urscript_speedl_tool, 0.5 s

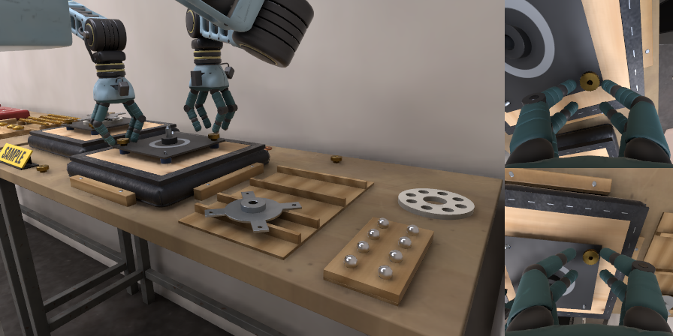R -98 150 826, 0 100 0, 86 0 -51, 32, tips 19 -25 131, 19 23 130, -19 24 131, -19 -25 131. L -309 170 820, 0 100 -1, -82 0 -57, 34, tips 19 25 131, 19 -25 131, -19 -24 131, -19 24 131. Base. Camera 255, -1 30 95, 100 3 0

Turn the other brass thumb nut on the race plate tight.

speedl(in_tool([0.004, 0.013, -0.012, -0.02, 0.00, -1.39]), a=5) # right
rq_move(173) # right
set_thumb([0.000, 0.000, 0.000]) # right
set_index([0.000, 0.000, 0.000]) # right
set_middle([0.000, 0.000, 0.000]) # right
set_ring([0.000, 0.000, 0.000]) # right
speedl(in_tool([0.000, 0.000, 0.000, 0.00, 0.00, 0.00]), a=5) # left
rq_move(178) # left
set_thumb([0.000, 0.000, 0.000]) # left
set_index([0.000, 0.000, 0.000]) # left
set_middle([0.000, 0.000, 0.000]) # left
set_ring([0.000, 0.000, 0.000]) # left
set_base([0.000, 0.000, 0.000])
